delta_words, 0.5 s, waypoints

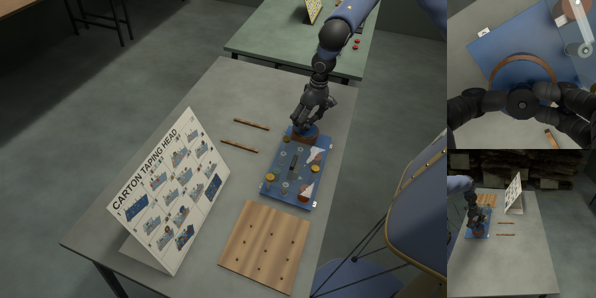R 327 799 893, 1 100 -1, -83 0 -56, 28, tips 0 -27 158, 15 21 160, -15 25 160. Base. Camera 903, 0 73 69, 100 0 0

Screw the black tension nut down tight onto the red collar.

R left 2 up 1 away 1 cw 21 close 15t500512494i500491496m500487495 B500500500
